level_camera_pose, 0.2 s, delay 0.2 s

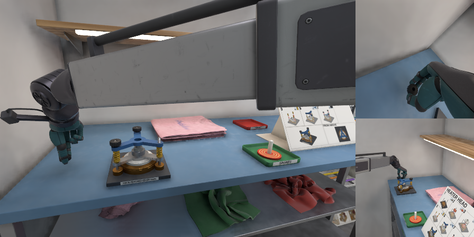R -322 240 435, 0 100 -1, -54 0 84, 20, tips 15 28 122, 24 63 123, 6 63 123, -8 28 64, -17 31 56. Base. Camera 291, 1 26 96, 100 -2 0
R420560359500600499446500584020t500500500i500500500m500500500r500500500l500500500 B500500500

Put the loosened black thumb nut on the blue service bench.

R420566359500600500446500584005t502518494i498489498m500491496r500500499l501500502
